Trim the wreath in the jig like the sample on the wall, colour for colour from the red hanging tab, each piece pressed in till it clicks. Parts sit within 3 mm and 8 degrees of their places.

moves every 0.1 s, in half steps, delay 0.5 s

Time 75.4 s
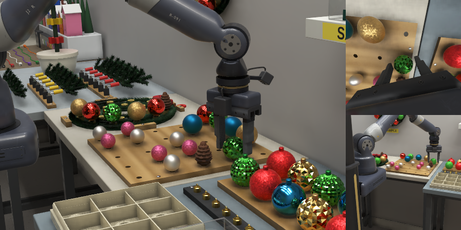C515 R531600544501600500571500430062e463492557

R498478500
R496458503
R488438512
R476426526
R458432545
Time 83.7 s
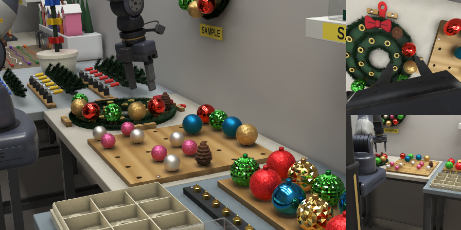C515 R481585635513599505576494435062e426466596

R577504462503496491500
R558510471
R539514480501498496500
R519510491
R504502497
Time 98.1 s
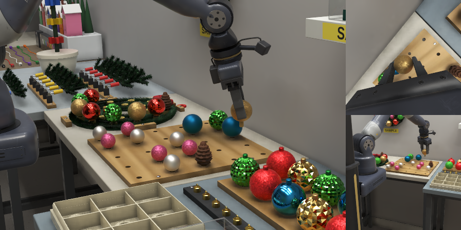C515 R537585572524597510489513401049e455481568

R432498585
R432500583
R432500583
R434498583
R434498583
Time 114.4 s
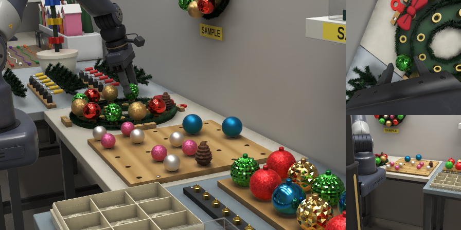C515 R466593684523597510477515404057e421478623

R533498394
R533498394498502502500
R535498396497504505500
R535498396
R533500396496502503500
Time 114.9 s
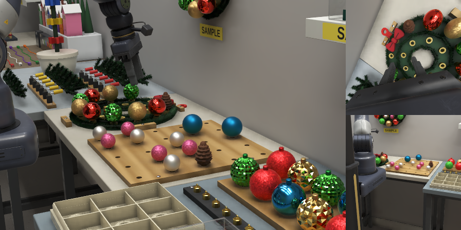C515 R474585660520598508474514404047e423469607

R533498396498504502500
R533498396498504502500
R533500394497502505500
R535500396497502505500
R535498398496504503500
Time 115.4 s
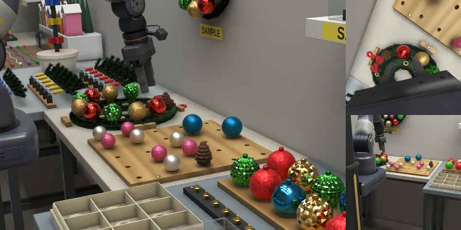C515 R484585631518598506472511405047e426465593

R533498396496502503500
R533500396496502503500
R533500398496504503500
R533500396496504503500
R533500396498502502500
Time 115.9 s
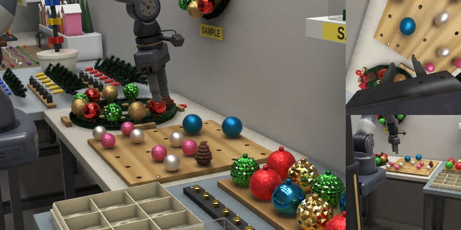C515 R493585602514599504468508405047e431464581

R533500396499502504500
R533500396497504505500
R533502398496504503500
R532504402496502503500
R527506411496502503500
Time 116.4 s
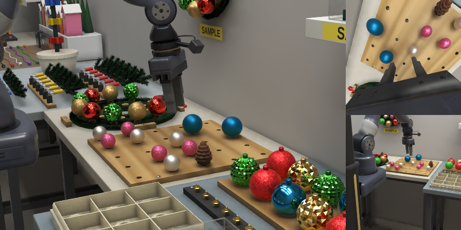C515 R503585573511599501466505406047e437467570

R520510432496502503500
R515512453
R509508476
R501502494
hold
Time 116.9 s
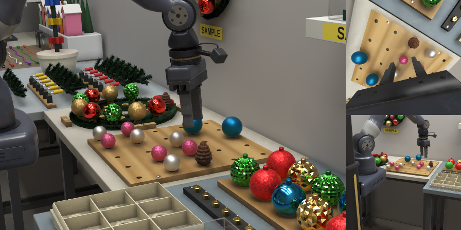C515 R511586548508600499464502407047e443472560

hold
hold
hold
R498500502
hold
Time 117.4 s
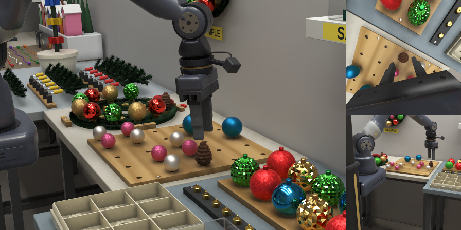C515 R515588537507600498463500407047e447476555

R498498502
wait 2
R498528500
R498554500
R498558500
R498542500500502500500
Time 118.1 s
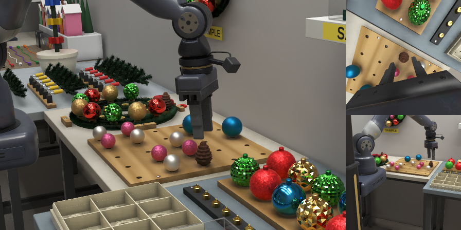C515 R515588537507600497463500407047e447476555

R498528500
R500516500500500500500
hold
hold
R498498500500500500484
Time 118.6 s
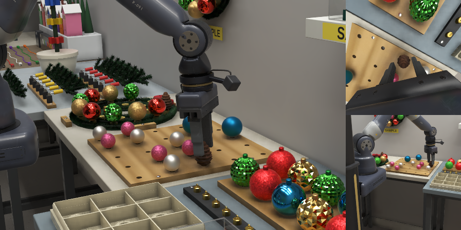C515 R514598537506600498463500407047e451480554

hold
hold
hold
R498496500
R498478500
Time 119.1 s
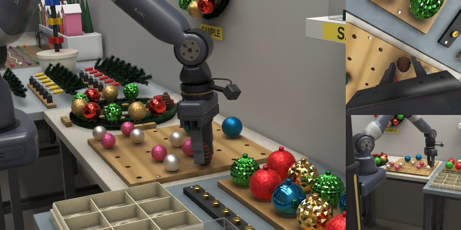C515 R514601537506600498462500407046e454482553

R498456502
R494436517
R489426536
R483434563
R479448586
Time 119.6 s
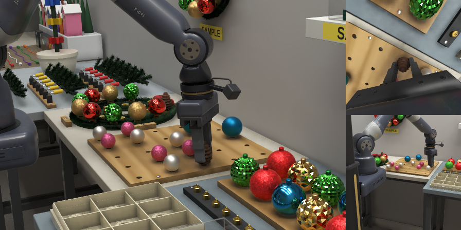C515 R514601537506600498462500407034e453482553

R476468597
R475480601
R473490603
R475496603
R475498603
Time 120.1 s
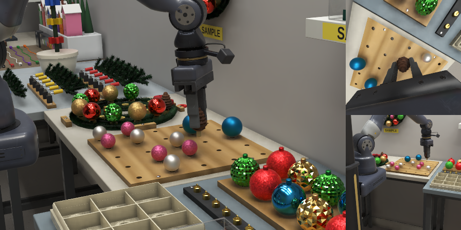C515 R511583551506600497462500407034e442471562

R473498603
R473498603
R475500601
R475500603
R475500603
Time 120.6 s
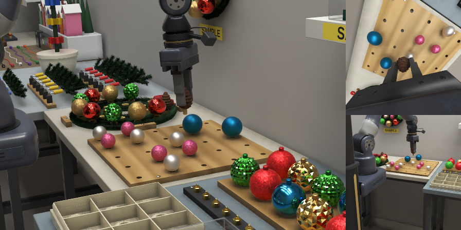C515 R505580579506600497462500407034e436467574

R473500603
R475498603
R475498601
R475498601
R475500603
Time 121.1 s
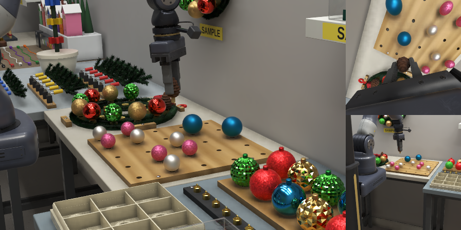C515 R498580605506600497462500407034e434466584

R475500601
R475500601
R473500603
R475504601
R474510599
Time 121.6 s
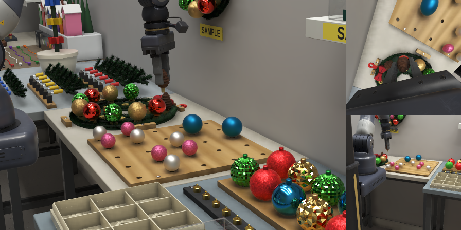C515 R491580634506600497462500407034e432469597

R477518592
R480524582
R484532557
R491532532
R498520510
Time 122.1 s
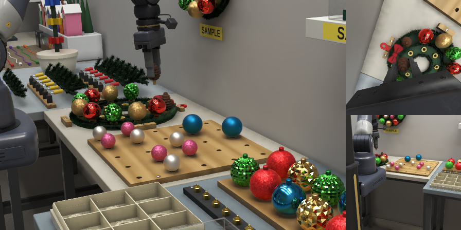C515 R484582666506600497462500407034e431478615

hold
hold
hold
hold
hold
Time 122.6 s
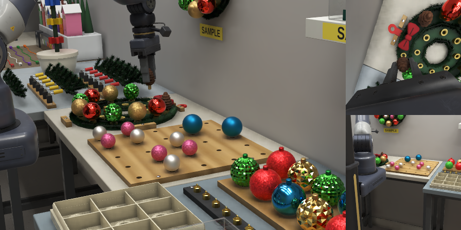C515 R481589680506600498462500407034e432485624

R499496496
R499496494
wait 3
R500520498
R502542498
R502544498
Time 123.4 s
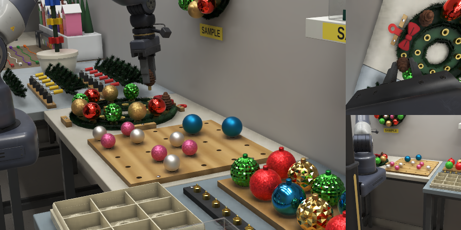C515 R481589679506600498462500407034e432485624

R500534498
R500528498
R499526496
R499514496
hold
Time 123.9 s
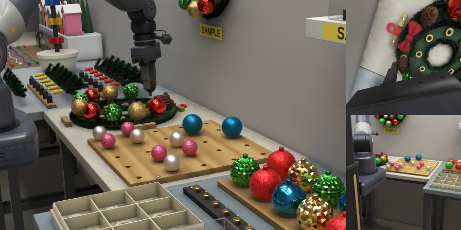C515 R481596679506600498462500407034e434489626

R499500496
R500492498
R500490498
hold
R497494496
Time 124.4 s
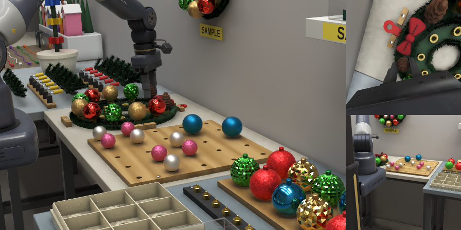C515 R481601679506600498462501407034e435491627

R497494496
hold
hold
R500500498
R500504498498500500510
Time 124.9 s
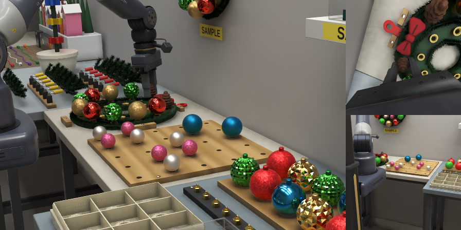C515 R481600679506600499462501407034e435490627

R499502496498500500508
hold
hold
R500496498
R500480498
R499460496
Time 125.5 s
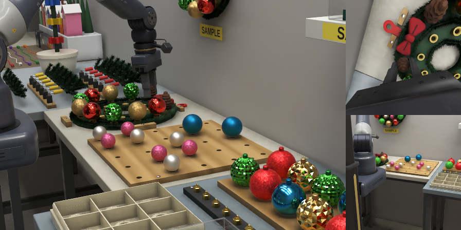C515 R481601679506600498462500407040e435491627

R493440483502498500500
R489432465500494500505
R483446438500492502500
R475472415500490502500
R471488403500488502500
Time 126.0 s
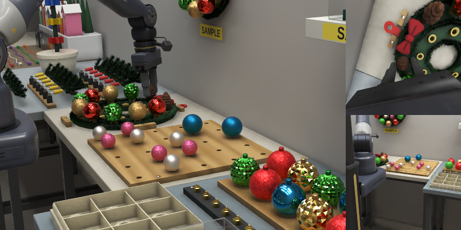C515 R481598679506600497462500407042e435490627

R471496401500488502500
R471498401500490502500
R471498401500490502500
R471498401498488502500
R471500401498488502500
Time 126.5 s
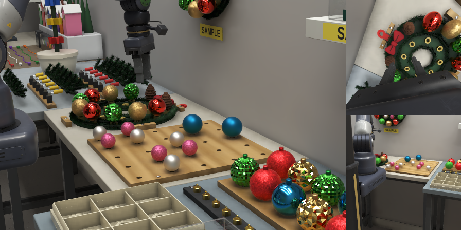C515 R476585664506600499469500405047e429477615

R471500403500490502500
R471498403500490502500
R471498401500490502500
R471500401498490502500
R471500403498488502500
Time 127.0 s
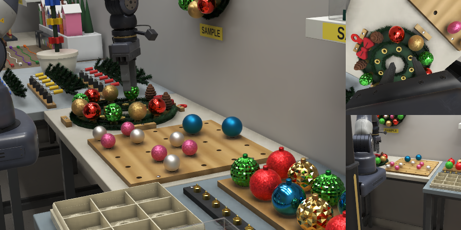C515 R468585637504600499480500402047e423466600

R471500403500488502500
R474502407500490502500
R476506419498490502500
R481510438498490500500
R488514457498492500500
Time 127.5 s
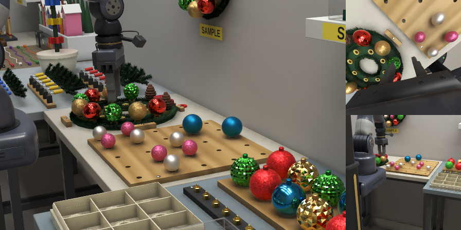C515 R460585608502600500491500400047e414458583

R495510479
hold
hold
hold
hold
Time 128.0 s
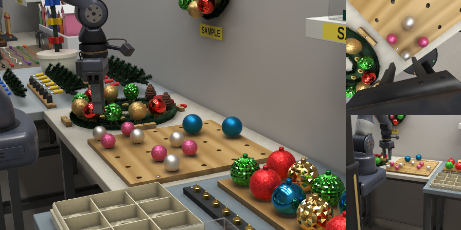C515 R454587589501600501500501400047e410456576

hold
R502502500
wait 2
R500500500
hold
R500504500
